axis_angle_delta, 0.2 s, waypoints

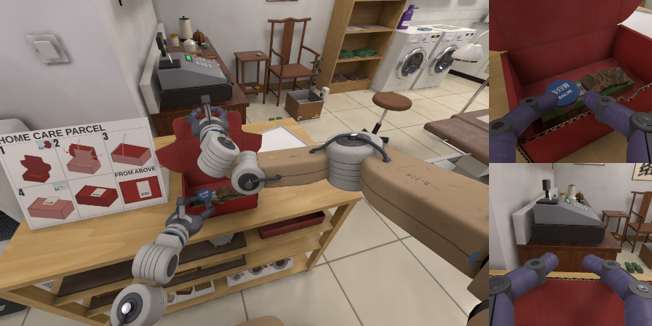R 633 -53 307, 100 -1 -9, -1 -100 0, 24, tips 0 -21 146, 0 20 147. L 487 13 85, 84 -40 -37, -43 -90 0, 24, tips 0 21 146, 0 -20 146. Base. Camera 101 -22 583, 70 -20 -68, -27 -96 0

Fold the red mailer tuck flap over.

right position: -1.9 0.5 -1.0; rotation: -0.01 -1.00 0.00 4.2; gripper: 2.3; thumb: 0.0 0.0 0.0; index: 0.0 -0.1 0.0
left position: -0.2 0.1 -0.2; rotation: 0.54 0.33 -0.77 1.1; gripper: 2.5; thumb: 0.0 0.0 0.0; index: 0.0 -0.1 0.1
base: 0.0 0.0 -0.1
